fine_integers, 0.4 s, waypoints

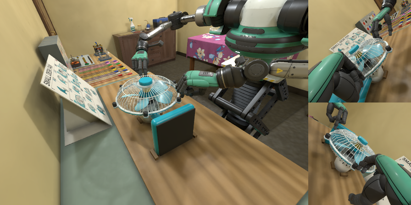R 501 -245 956, 23 35 -91, 50 76 42, 61, tips 15 9 124, 25 84 125, 6 85 126, -10 40 66, -22 39 60. L 480 29 970, 28 -40 -87, -51 70 -49, 0, tips 21 -44 81, 17 -48 125, 6 -44 75, -10 -40 66, -22 -39 60. Base. Camera 762 363 1246, -36 -74 -57, -86 49 -9
50090,-24468,95566,8419,28282,6234,6081,1526,864,12419,2460,8429,12512,643,8460,12568,-983,4042,6613,-2155,3877,5985,48012,2907,97041,-8950,27629,-7301,0,2140,-4412,8056,1712,-4816,12465,600,-4352,7455,-964,-4008,6581,-2221,-3883,5961,0,0,0

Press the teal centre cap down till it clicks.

49848,-24196,95539,8281,28352,6231,6193,1584,792,12417,2567,8634,12543,640,8390,12567,-988,4072,6595,-2134,3873,5991,47947,3096,97108,-8957,27605,-7310,0,2139,-4422,8063,1687,-4839,12471,601,-4398,7407,-962,-4010,6573,-2220,-3884,5953,0,-5,-1
